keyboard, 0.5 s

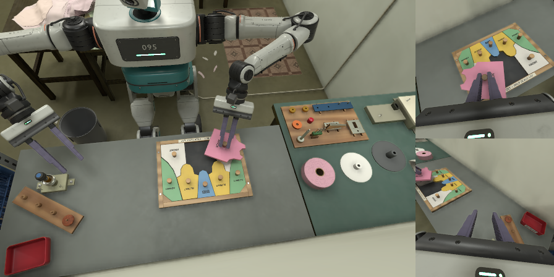R -373 647 235, 56 64 -52, -68 0 -74, 44. L 102 729 350, -12 82 -56, -98 0 21, 16. Base. Camera 805, 5 89 45, 100 -5 0

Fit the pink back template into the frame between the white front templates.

L> a29 s7 e21 x16
